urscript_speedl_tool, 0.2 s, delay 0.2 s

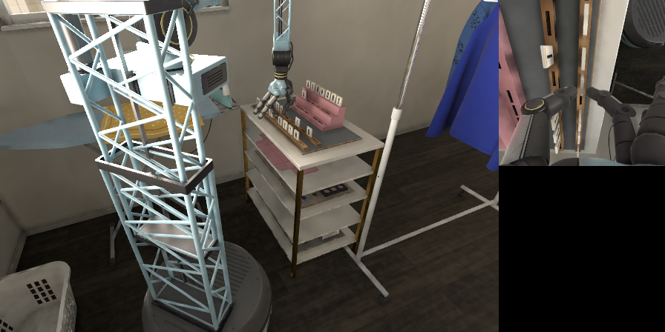R 132 616 1367, 0 100 0, -93 0 -37, 16, tips 0 -21 176, 30 125 157, 0 18 178, -30 125 157. Base. Camera 709, -2 57 82, 100 4 0

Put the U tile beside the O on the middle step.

speedl(in_tool([0.001, 0.000, 0.047, 0.00, 0.00, 0.00]), a=5)
rq_move(230)
set_thumb([0.000, 0.007, 0.000])
set_index([0.000, 0.000, 0.000])
set_middle([0.000, 0.000, 0.000])
set_ring([0.000, 0.000, 0.000])
set_base([0.000, 0.000, 0.00])
